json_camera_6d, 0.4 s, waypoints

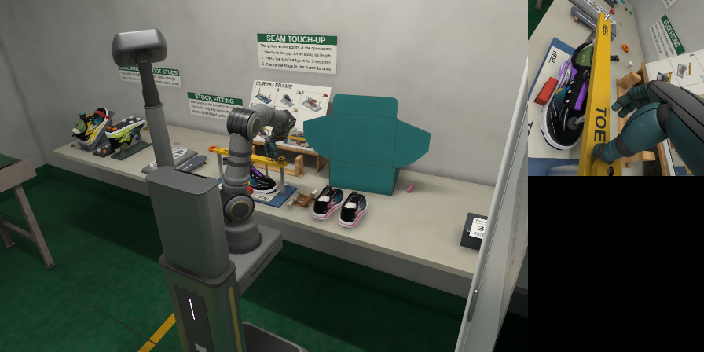R 35 -82 1659, 8 87 48, -47 -39 79, 49, tips 11 12 105, 18 74 106, 3 74 105. Base. Camera 922, -7 -87 -48
{"arm": {"position": [0.035, -0.082, 1.659], "rotation": [-0.876, 0.294, -0.382, -0.475, -0.390, 0.789], "gripper": 0.049, "thumb": [0.011, 0.012, 0.105], "index": [0.018, 0.074, 0.106], "middle": [0.003, 0.074, 0.105]}, "base": [0.000, 0.000, 0.000]}

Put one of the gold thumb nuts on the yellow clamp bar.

{"arm": {"position": [0.059, -0.088, 1.673], "rotation": [-0.879, 0.290, -0.378, -0.469, -0.396, 0.789], "gripper": 0.081, "thumb": [0.013, -0.020, 0.098], "index": [0.017, 0.074, 0.106], "middle": [0.003, 0.074, 0.105]}, "base": [0.000, 0.000, 0.000]}
